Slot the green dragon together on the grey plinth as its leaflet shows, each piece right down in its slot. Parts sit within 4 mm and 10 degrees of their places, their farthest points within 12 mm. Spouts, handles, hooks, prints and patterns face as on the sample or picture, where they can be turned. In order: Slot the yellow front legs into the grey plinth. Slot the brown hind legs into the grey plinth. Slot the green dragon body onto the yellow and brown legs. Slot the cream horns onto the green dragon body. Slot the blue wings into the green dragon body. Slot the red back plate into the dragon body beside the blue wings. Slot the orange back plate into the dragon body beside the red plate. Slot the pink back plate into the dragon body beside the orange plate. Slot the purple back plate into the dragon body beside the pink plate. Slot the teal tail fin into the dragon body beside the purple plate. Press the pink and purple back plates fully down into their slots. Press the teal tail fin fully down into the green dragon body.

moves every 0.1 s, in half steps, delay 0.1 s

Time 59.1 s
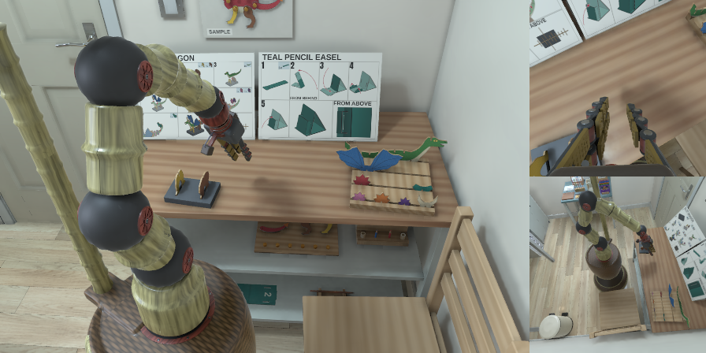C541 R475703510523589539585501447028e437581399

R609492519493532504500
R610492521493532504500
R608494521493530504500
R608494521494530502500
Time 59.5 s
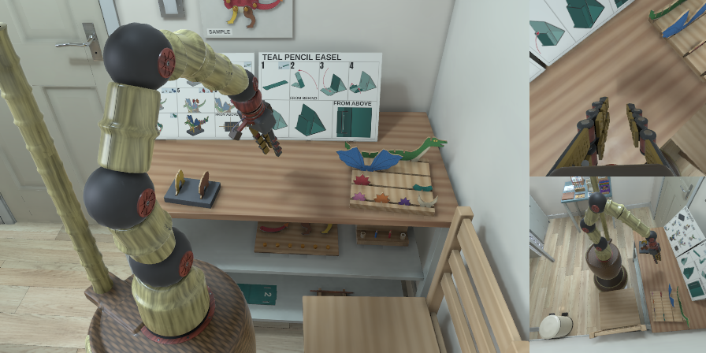C541 R497703515526592528571501429028e444582413

R608492521498532501500
R607494519499532498500
R609494519501532498500
R610492521501532496500
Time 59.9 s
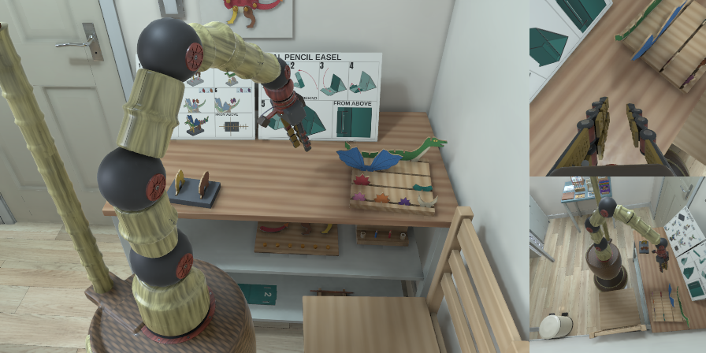C541 R523702520530593519551501414028e456586428

R610492521502530493500
R608494521504530491500
R608494521504532491500
R608492521503532489500
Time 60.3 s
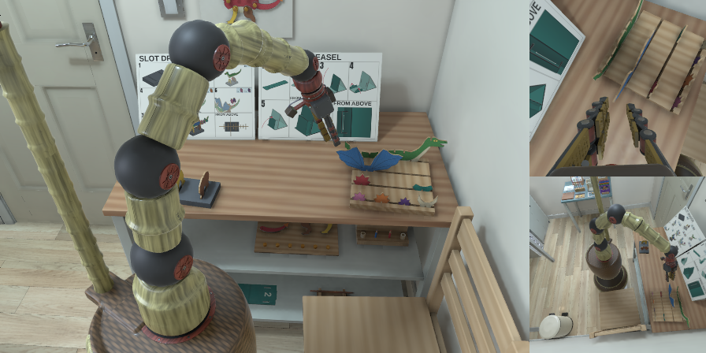C541 R546701525537592512530500405028e466592439

R608492521502530487500
R610492521502530487500
R610492522502530487500
R608494521502530487500
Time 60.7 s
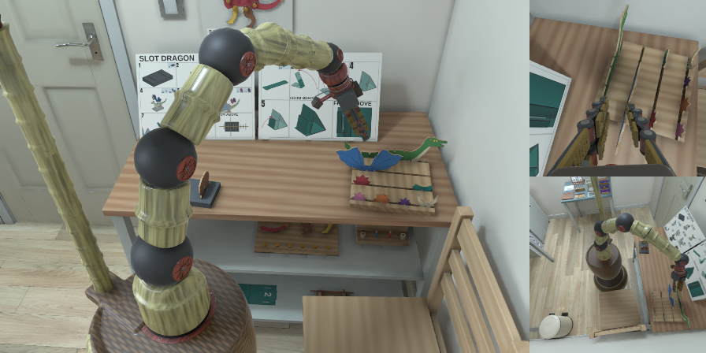C541 R566700530545589505511500401028e474598446

R606496522501530487500
R599504519502528491500
R590516518500526494500
R570532511500520494500
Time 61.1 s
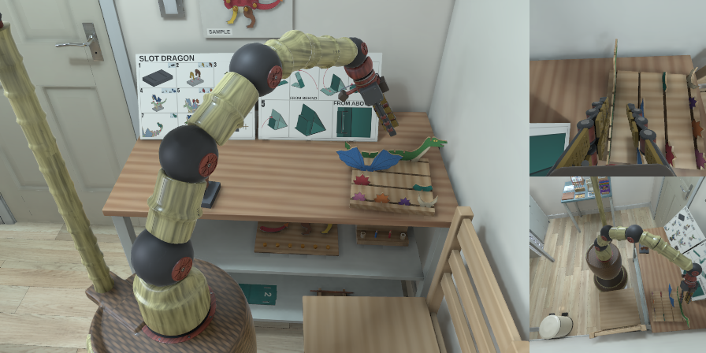C541 R590701535550587494488500401028e490615460

R546546508501514496500
R524550504
R511544501501502498500
R504532499
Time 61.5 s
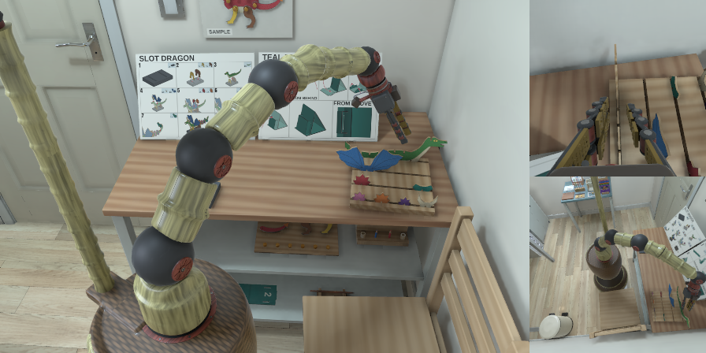C541 R597711536550586490481500402028e495624465

R499520496
hold
R498498499
hold
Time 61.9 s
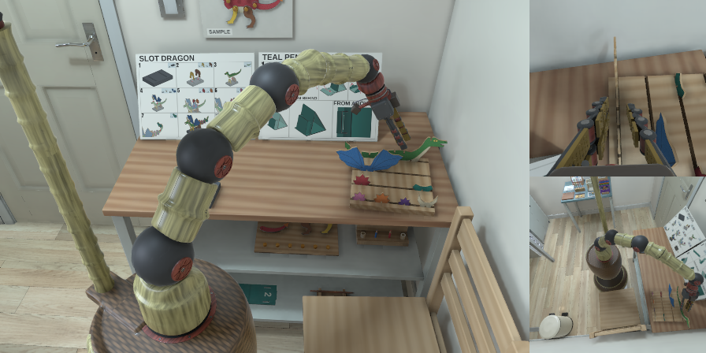C541 R597715536551586491481500402028e496626465

hold
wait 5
R498504499
R498514499
R497530497
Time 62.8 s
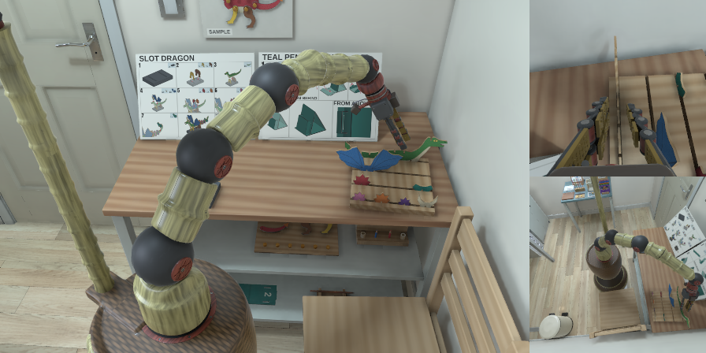C541 R597716537551586491481500402028e496626466

R497538497
R497536497
R498528499500500500472
R498518499
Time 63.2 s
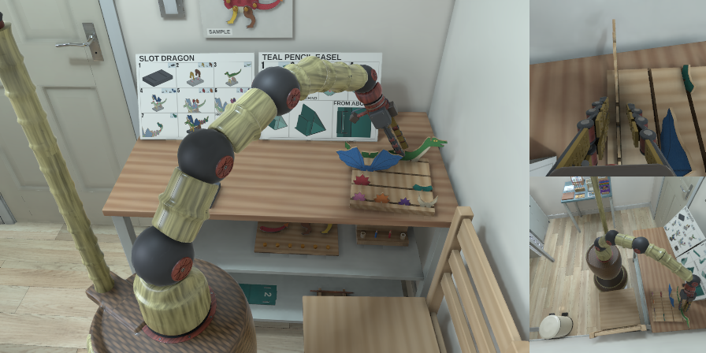C541 R596724536551586490481500402028e497629467

R499510498
R499502498
hold
hold
